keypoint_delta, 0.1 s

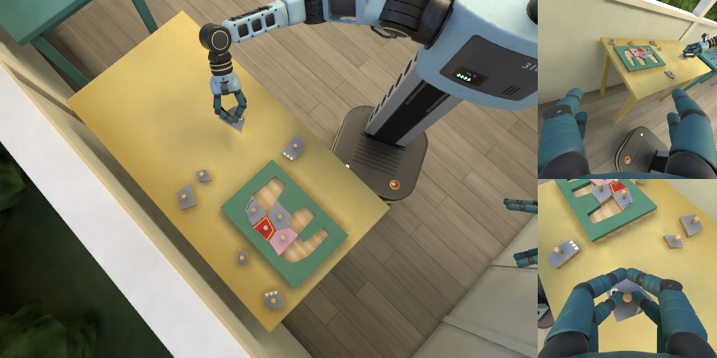R -116 874 390, 13 76 -64, -98 0 -19, 0, tips 19 -7 129, 19 5 129, -19 13 130, -19 -12 130. L 554 729 42, -85 52 -5, -23 -30 92, 112, tips 19 66 131, 19 -66 131, -19 -66 131, -19 66 131. Base. Camera 976, -1 97 22, 100 1 0

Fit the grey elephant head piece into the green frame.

R520494475483500495482500499t500505498i500493497m500487495r500512495 L500500500500500500500500500 B500500500
